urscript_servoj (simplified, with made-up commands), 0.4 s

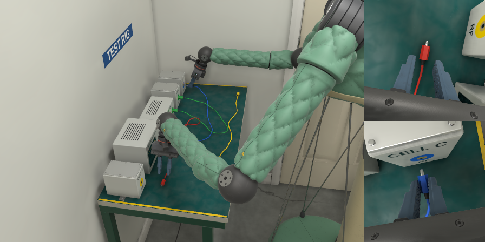R joints 21 25 -21 79 30 -67 -1, 867 -328 840, 41 11 -91, 26 -97 0, 14. L joints 22 40 -47 96 27 -101 141, 655 365 832, -6 40 -92, 97 23 3, 28. Torso joints 945. Base. Camera 23 1317 1878, 40 -72 -57, -89 -45 -5
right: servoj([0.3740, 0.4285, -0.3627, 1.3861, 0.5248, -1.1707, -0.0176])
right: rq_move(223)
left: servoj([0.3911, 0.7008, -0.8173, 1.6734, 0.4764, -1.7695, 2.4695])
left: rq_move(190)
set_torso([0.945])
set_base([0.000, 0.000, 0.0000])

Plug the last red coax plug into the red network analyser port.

right: servoj([0.4083, 0.4189, -0.3701, 1.3412, 0.5356, -1.1734, -0.0404])
right: rq_move(255)
left: servoj([0.3717, 0.6946, -0.8155, 1.6186, 0.4606, -1.7140, 2.4586])
set_base([0.000, 0.000, -0.0001])
